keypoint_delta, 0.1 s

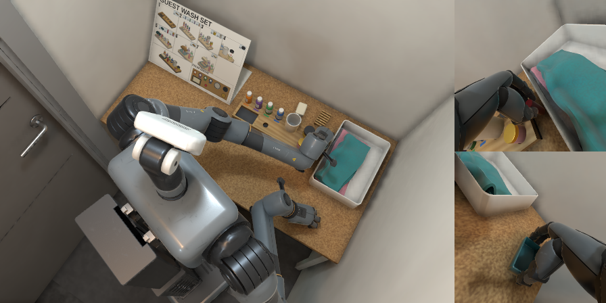R 269 1379 278, 0 100 -1, 98 0 -17, 75, tips 16 2 124, 28 93 125, 6 94 125, -16 88 121. L 363 1349 543, 0 100 0, -59 0 -81, 12, tips 16 -32 123, 25 -60 125, 6 -60 125, -13 -54 121. Base. Camera 1408, 0 93 36, 100 0 0

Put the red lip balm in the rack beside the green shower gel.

R500500500514500497486500502t501514501i499491501m500495500r500500500 L499484500508500510493500490t501490497i499506498m500504498r500500500 B500500500
